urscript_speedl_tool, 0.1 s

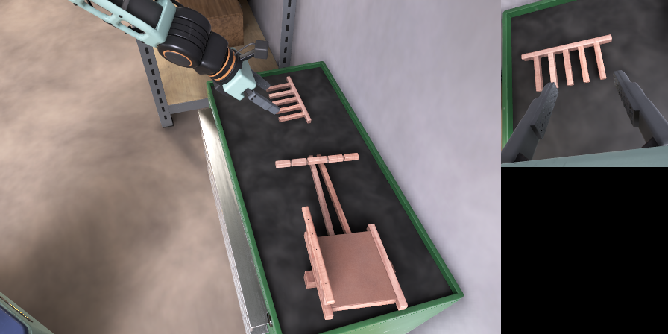R 39 532 571, 66 73 17, 24 1 -97, 64. Camera 584, 0 81 59, 100 1 0

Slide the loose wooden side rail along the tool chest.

speedl(in_tool([0.000, 0.000, 0.000, 0.01, 0.04, 0.00]), a=5)
rq_move(51)
